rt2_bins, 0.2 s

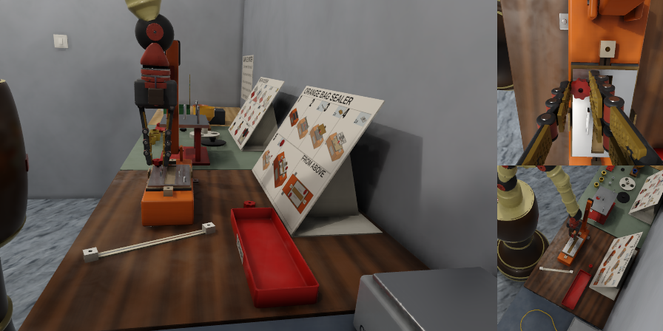R 470 -116 93, 0 0 -100, 96 -29 0, 24. Base. Camera 242 -908 312, 50 82 -28, 86 -51 5

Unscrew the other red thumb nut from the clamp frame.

0 128 128 128 128 128 135 221 128 128 128
